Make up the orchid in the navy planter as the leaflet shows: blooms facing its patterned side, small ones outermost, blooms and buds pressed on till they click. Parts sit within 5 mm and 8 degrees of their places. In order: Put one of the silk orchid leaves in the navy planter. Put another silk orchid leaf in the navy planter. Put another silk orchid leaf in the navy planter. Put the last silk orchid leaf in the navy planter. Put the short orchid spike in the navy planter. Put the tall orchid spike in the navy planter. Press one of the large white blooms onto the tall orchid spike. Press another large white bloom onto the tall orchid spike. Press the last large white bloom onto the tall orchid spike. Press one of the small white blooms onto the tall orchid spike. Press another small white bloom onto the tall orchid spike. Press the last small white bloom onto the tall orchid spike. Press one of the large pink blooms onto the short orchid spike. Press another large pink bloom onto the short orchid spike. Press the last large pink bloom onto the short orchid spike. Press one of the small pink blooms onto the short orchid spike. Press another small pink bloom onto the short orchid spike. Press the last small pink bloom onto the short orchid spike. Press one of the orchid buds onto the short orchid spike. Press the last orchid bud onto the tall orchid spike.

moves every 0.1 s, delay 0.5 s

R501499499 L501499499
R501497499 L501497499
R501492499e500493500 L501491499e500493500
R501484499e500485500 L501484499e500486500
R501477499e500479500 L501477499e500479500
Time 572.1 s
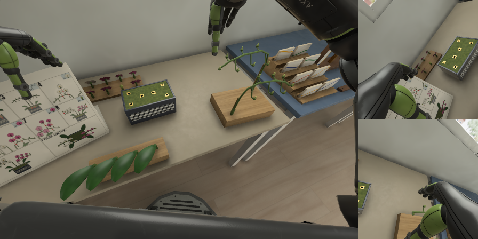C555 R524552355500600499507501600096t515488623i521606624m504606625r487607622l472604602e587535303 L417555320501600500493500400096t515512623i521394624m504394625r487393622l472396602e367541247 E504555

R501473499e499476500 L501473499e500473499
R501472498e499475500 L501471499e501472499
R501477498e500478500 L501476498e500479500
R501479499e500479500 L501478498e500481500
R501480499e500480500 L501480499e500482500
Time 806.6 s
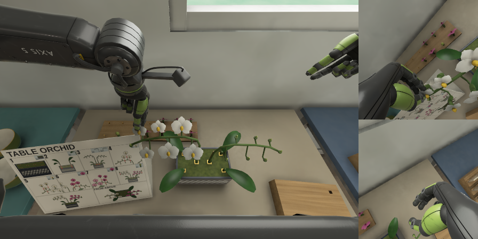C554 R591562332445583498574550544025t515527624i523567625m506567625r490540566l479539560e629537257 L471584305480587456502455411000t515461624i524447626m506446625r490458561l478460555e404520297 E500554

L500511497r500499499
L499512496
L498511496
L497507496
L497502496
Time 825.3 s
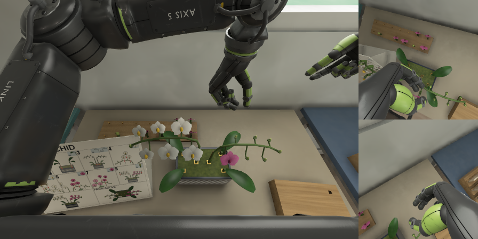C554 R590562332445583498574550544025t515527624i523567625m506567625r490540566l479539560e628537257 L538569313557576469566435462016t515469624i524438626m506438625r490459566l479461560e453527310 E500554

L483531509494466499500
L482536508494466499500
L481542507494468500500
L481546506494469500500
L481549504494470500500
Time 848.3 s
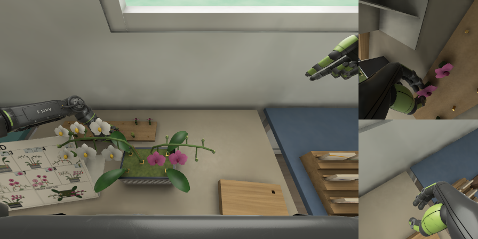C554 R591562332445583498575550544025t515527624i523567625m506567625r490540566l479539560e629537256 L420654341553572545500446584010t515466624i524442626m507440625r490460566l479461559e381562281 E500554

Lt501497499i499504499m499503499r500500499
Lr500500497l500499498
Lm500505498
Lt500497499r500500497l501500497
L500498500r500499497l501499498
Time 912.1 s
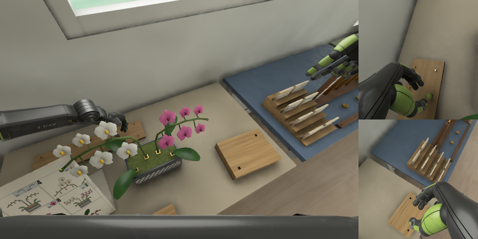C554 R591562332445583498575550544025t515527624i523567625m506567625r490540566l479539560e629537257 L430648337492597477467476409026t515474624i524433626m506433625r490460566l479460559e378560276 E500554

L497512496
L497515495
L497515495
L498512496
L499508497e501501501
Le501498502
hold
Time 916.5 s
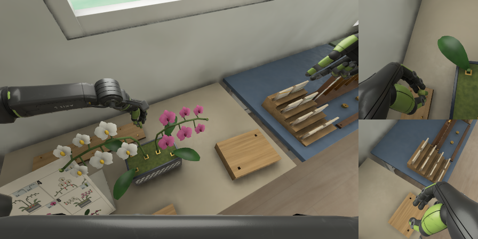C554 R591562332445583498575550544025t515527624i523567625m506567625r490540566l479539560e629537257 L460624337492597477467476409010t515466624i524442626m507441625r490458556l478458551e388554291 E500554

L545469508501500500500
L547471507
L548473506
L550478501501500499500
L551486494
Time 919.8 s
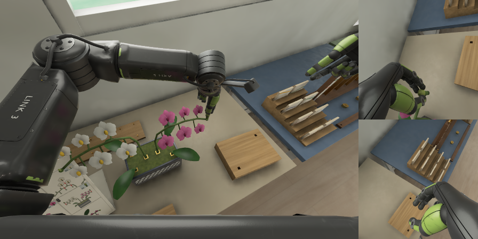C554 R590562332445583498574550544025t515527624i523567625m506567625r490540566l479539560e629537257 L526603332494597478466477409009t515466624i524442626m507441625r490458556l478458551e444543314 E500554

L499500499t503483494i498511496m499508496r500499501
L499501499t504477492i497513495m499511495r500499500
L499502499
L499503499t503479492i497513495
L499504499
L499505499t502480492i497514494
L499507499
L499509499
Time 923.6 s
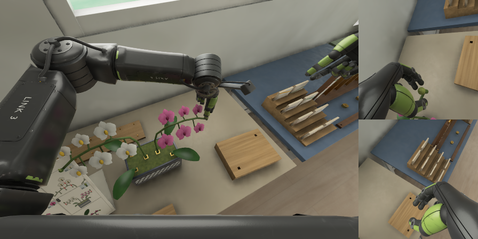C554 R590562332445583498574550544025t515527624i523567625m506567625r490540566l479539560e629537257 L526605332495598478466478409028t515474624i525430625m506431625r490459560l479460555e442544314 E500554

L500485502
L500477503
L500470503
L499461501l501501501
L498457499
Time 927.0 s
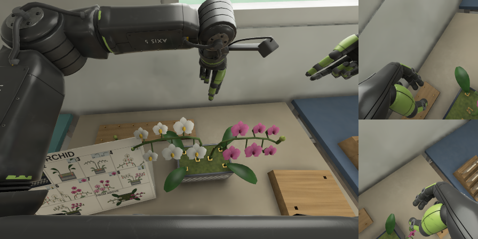C554 R590562332445583498574550544025t515527624i523567625m506567625r490540566l479539560e627537259 L526581333496598478466478409026t515474624i524433625m506433625r490460566l479461560e439532310 E500554

hold
hold
hold
hold
hold
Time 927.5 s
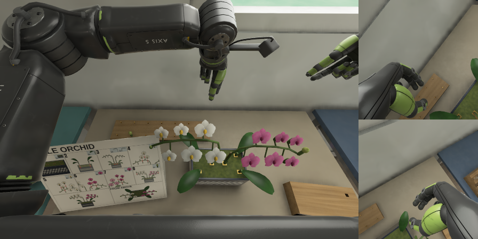C554 R591562332445583498575550544025t515527624i523567625m506567625r490540566l479539560e629537256 L526581333496598478466478409026t515474624i524433625m506433625r490460566l479461560e443532312 E500554

hold
L490501499
L479504500500498500500
R497498499 L466510502500489500500
L459515502500478500500
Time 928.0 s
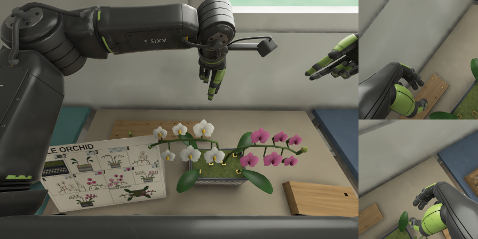C554 R590562332445583498575550544025t515527624i523567625m506567625r490540566l479539560e629537257 L526581333496598478466478409026t515474624i524433625m506433625r490460566l479461560e442532312 E500554

L461516501500471500500
L467515501500467500500
L470515501500466501500
L471515500500465501500
L470515500499465501500
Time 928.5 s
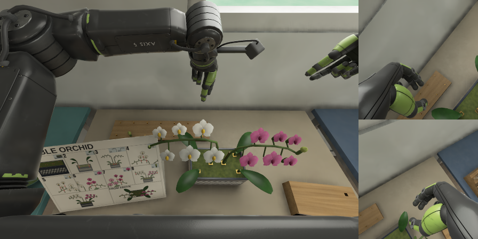C554 R590562332445583498574550544025t515527624i523567625m506567625r490540566l479539560e628537257 L518583334497598478472478407026t515474624i524433625m506433625r490460566l479461560e435533312 E500554

L470516500499465500500
L470517500500465500500
L471516500500465500500
L472516500499466501500
L472517500499466501500e496501499
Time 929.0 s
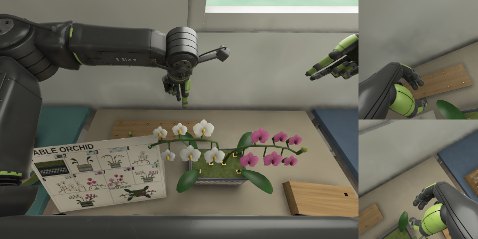C554 R591562332445583498574550544025t515527624i523567625m506567625r490540566l479539560e629537257 L502591335508598479523478405026t515474624i524433625m506433625r490460566l479461560e427535311 E500554

R499499499 L472518499500465500500e494498498
L473517499500465500500
L473518499500466500500
L473519500500466500500
L473519500500465500500
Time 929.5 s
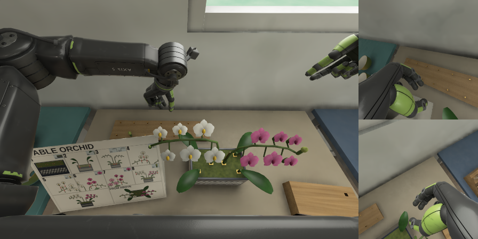C554 R590562332445583498574550544025t515527624i523567625m506567625r490540566l479539560e629537257 L486601336520597489579477444026t515474624i524433625m506433625r490460566l479461560e423540310 E500554

L474518499499465500500
L475518499500466500500
L475519499500466500500
L475520499500465499500
L475520500500465499500
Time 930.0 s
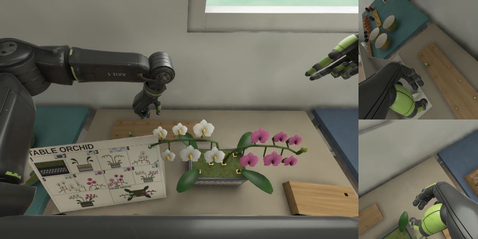C554 R590562332445583498574550544025t515527624i523567625m506567625r490540566l479539560e629537257 L472612337523597502597477502026t515474624i524433625m506433625r490460566l479461560e418544309 E500554

L475520500500466500500
L476521499500466500500
L477522500500466499500
L477523500501466499500e486512490
L474528501501470500500e487516489
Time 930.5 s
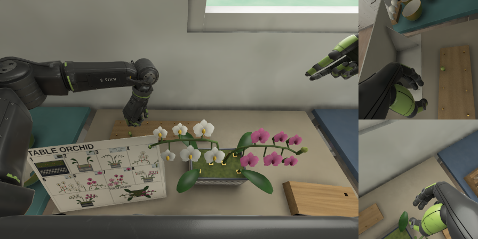C554 R591562332445583498574550544025t515527624i523567625m506567625r490540566l479539560e629537257 L459623337518597515576477561026t515474624i524433625m506433625r490460566l479461560e410552306 E500554

L472533502500476500500
L478531502500486500500
L487522502
L495511500
hold
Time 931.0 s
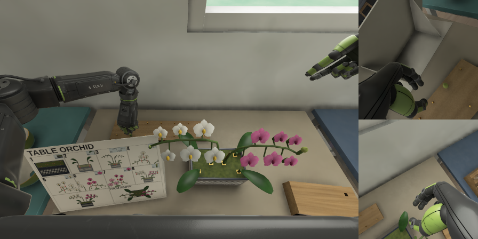C554 R591562332445583498574550544025t515527624i523567625m506567625r490540566l479539560e629537257 L446635338506597523524477594026t515474624i524433625m506433625r490460566l479461560e402560301 E500554

L500499499
hold
hold
hold
hold
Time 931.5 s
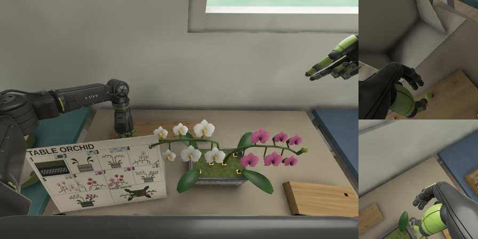C554 R591562332445583498575550544025t515527624i523567625m506567625r490540566l479539560e629537256 L436648340500597523501477597026t515474624i524433625m506433625r490460566l479461560e400567298 E500554

L500499500
hold
L500499499
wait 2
L499504500500500499500
L499510501
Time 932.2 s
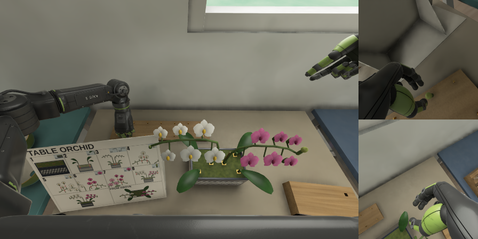C554 R591562332445583498574550544025t515527624i523567625m506567625r490540566l479539560e629537257 L437648340500597524502476597026t515474624i524433625m506433625r490460566l479461560e400567298 E500554

L499514502
L499515503
L500514503
L500511502
hold
L499501499
hold
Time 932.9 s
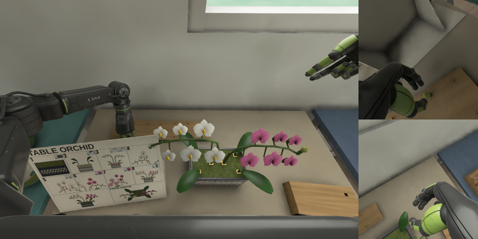C554 R591562332445583498574550544025t515527624i523567625m506567625r490540566l479539560e629537257 L437652341501597523502477597026t515474624i524433625m506433625r490460566l479461560e402569299 E500554

Lt500496501i500503501m501504501
hold
Lt500496500i500504500m500504500
Lt500494500i500506500m500506500
Lt500494500i500506500m500506500
Lt500495500i500505500m500505500
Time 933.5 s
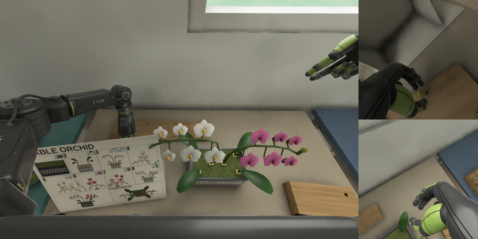C554 R591562332445583498574550544025t515527624i523567625m506567625r490540566l479539560e629537257 L437657342501597523502477597026t515474624i524433625m506433625r490460566l479461560e404572299 E500554

Lt500500499i500506500m500506500
Lt500496499i499503499m500502499
Lt501491497i499504498m500503498r500500498l500499499
Lt501487496m499503497r500500497l501500497
Lt501488497
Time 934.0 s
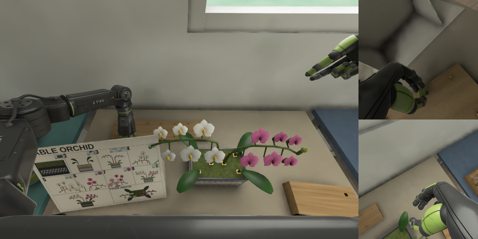C554 R591562332445583498574550544025t515527624i523567625m506567625r490540566l479539560e629537257 L437657342501597524502476597013t515468625i524439626m506440626r490460566l479461560e404572299 E500554

Lt501490497i499505498r500500497l501500497
Lr500500497l500500497
L499494499
L499489499t500493498i499504499m500502499r500500497l500500498
L500485499l500499498
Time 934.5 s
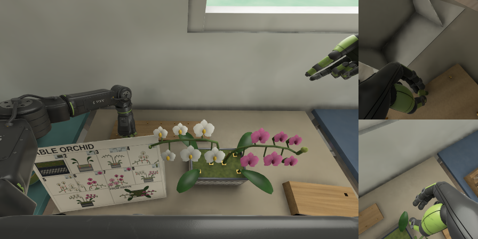C554 R591562332445583498574550544025t515527624i523567625m506567625r490540566l479539560e629537257 L437657342501597523502477597010t515467625i524441625m507442625r490459565l479461559e404572299 E500554

L500487499r500499498
L499492500l500499499
hold
L499499499
hold
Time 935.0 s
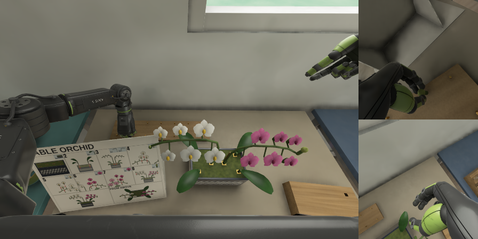C554 R591562332445583498574550544025t515527624i523567625m506567625r490540566l479539560e629537256 L437655342501597523502476597009t515466624i524441625m506442625r490460561l479461554e403570299 E500554

L499498498
L500491497
L502483495
L505470492
L507458489
L509452487
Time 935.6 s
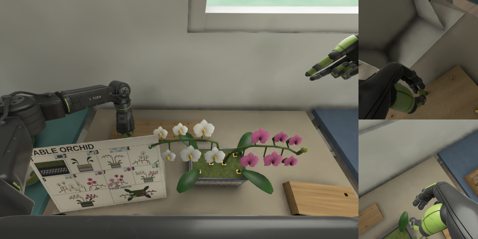C554 R591562332445583498574550544025t515527624i523567625m506567625r490540566l479539560e629537256 L437652342501597523502477597009t515466624i524441626m506442625r490459559l479460553e402569299 E500554

L510451486t500493498i499506498r500499499
L511451486t500492498m500503499l500499499
L512451485499500500500t500491498r499499498
L512453484l500499499
Re500500500 L513453484498500501500r500499498e500478501
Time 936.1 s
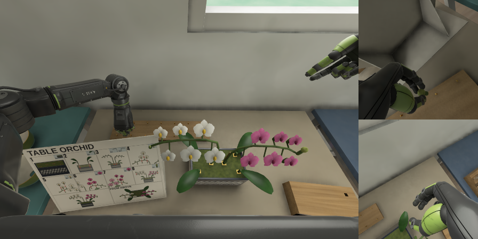C554 R591562332445583498574550544025t515527624i523567625m506567625r490540566l479539560e629537256 L439640339501597524502476597009t515466624i524441626m506442625r490459559l479460553e398563298 E500554

Re500500500 L515454483m500504499r500499499l500500499e503478502
L517454481e505479503
L518457479499500500500
L520459477498499500500
L523463475
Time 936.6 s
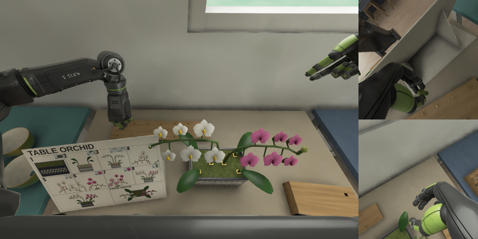C554 R591562332445583498574550544025t515527624i523567625m506567625r490540566l479539560e629537257 L445614331501597523502477597009t514465624i524441625m506442625r490458557l478459552e394552296 E500554

L527468472499500500500
L530478467499500500500
L532488464498500500500
L532500464
L529509467
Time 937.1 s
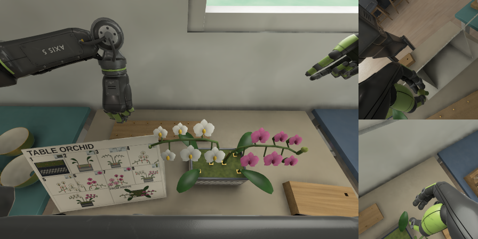C554 R591562332445583498574550544025t515527624i523567625m506567625r490540566l479539560e629537257 L455590321500598521502479598009t514465624i524441625m506442626r490457556l478459551e396541297 E500554

L519514476
L509514486
L503509494
Lt502492497i498506498
hold
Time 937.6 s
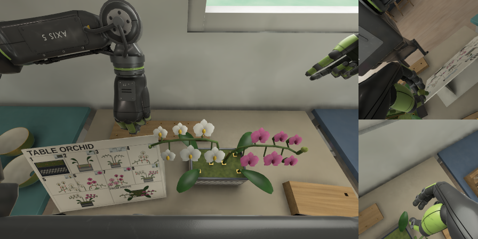C554 R591562332445583498574550544025t515527624i523567625m506567625r490540566l479539560e629537257 L471581304499598519502481598009t514465624i524441625m506442626r490457556l478459551e404535302 E500554

L499499499
hold
L498501499499500499500t500494499i499505499m501502499
L497504499498500498500r500500501l501500501
L497505499498500497500
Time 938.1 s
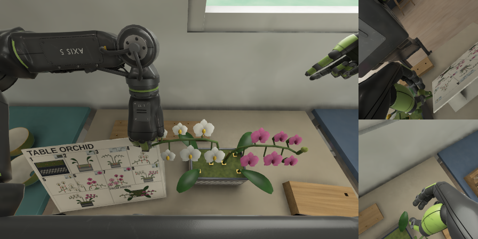C554 R590562332445583498574550544025t515527624i523567625m506567625r490540566l479539560e629537257 L477586297499598519502481598009t514465624i524441625m506442626r490457556l478459551e408537304 E500554

L497505499498501497500r500501502l501500502
L498504499
L500504499
L501504498
L501504498
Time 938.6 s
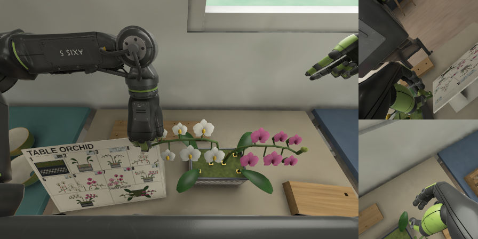C554 R590562332445583498574550544025t515527624i523567625m506567625r490540566l479539560e629537257 L477587297501599517502483598009t515466624i523441626m506442625r490457556l478459551e407538304 E500554

L499503498t501493498i499505498e500499500
L498502499r500500499e501499500
Le501499500
L499500499l500500499
hold
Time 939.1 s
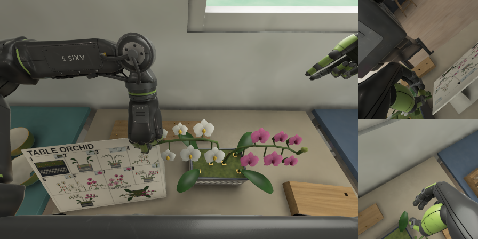C554 R591562332445583498574550544025t515527624i523567625m506567625r490540566l479539560e629537257 L477589297503599515502485599009t515466625i523441626m507442625r490458558l479459553e407540304 E500554

hold
L499500499t501491497i499506498m499504498
L499502499t502485495i499509497m499507497
L499503499t502481493i498511496m499509496
L499503499t502483494i498510496m500507496r500499499
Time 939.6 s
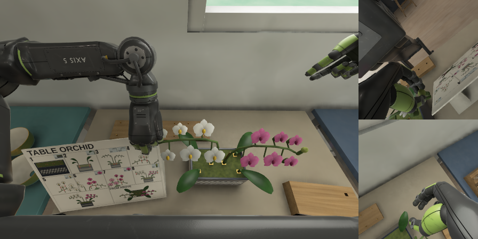C554 R591562332445583498574550544025t515527624i523567625m506567625r490540566l479539560e629537257 L477591297503599515502485599009t515466625i523441626m507442625r490458558l479459553e406540304 E500554

L498504499m500507497l500500499
L498505499i498510496
L498506499t502483494i498511496r500499499
L499507499t502480493i498512496m500508496
L499508499t502478492m499509496
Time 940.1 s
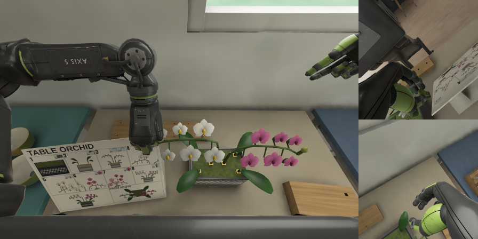C554 R591562332445583498574550544025t515527624i523567625m506567625r490540566l479539560e629537257 L477592297503599515502485599008t515465624i524441626m506443625r490458558l478459552e406541304 E500554

L499508500t502477491i497513495m499509496
L499508500t502476491i497511496m499510496
hold
L501504500
L501501500
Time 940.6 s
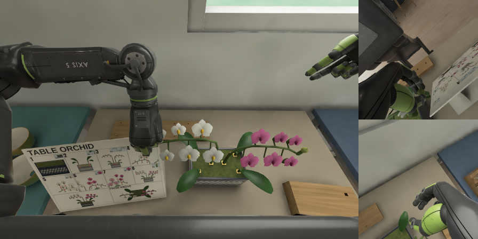C554 R591562332445583498574550544025t515527624i523567625m506567625r490540566l479539560e629537257 L477594297503599515502484599007t515465624i524442625m506443625r490457556l478459551e406542304 E500554

L502497500
L502494500
L503492500499499501500
L503492500t502480492i498511496m500509495
L501494500500500501500
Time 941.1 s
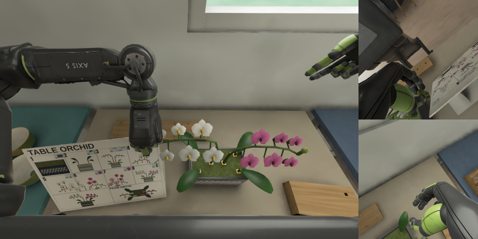C554 R591562332445583498574550544025t515527624i523567625m506567625r490540566l479539560e629537257 L476594297503599516502484599007t515465624i524442625m506444624r490457556l478459551e406542304 E500554

hold
hold
Lt503478492m499511495
Lt503477490i497512495m499511494
L499500499
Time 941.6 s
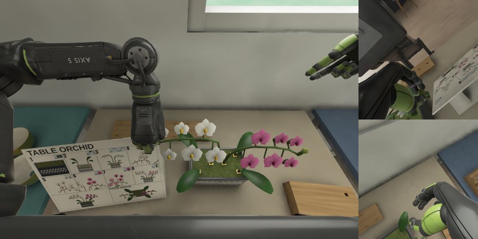C554 R591562332445583498574550544025t515527624i523567625m506567625r490540566l479539560e629537257 L478591297502599514501486599007t515464624i524442625m506443625r490457556l478459551e408540305 E500554

L499502499
L499504499t502483494i498509497m500508496
L499503498t501494498i500503499m500503499
Lt500501500i500499500m500499500
Lt500503500i500497500m500496500
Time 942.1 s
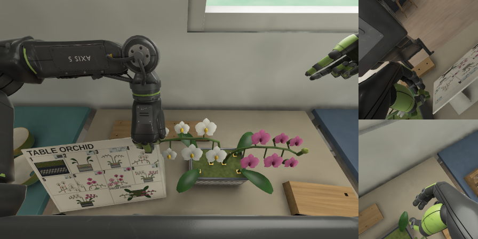C554 R590562332445583498574550544025t515527624i523567625m506567625r490540566l479539560e629537257 L478591297501599514502486599007t515464624i524442625m505444625r490457556l478459551e408540305 E500554

Lt500504500i500495500m500494500
Lt500509500i500491500m501490500r500502503l500500503
Lt500507500i500492500r500501503l500501503
Lt500504500i500496500r500502506l501503504
Lr500501503l501502505
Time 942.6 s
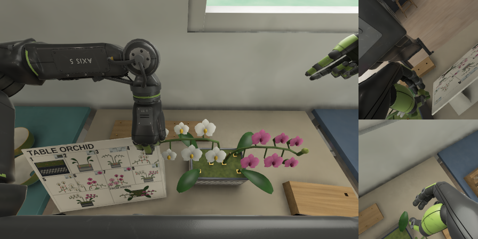C554 R591562332445583498574550544025t515527624i523567625m506567625r490540566l479539560e629537257 L478592297501599514502486599010t515466624i524440625m505443625r490457556l478459551e408541305 E500554

Li500501500l500500503
L499498499i500501500r500500502l500499503
L499492498l500500502
L498484498
L493477499r500500502
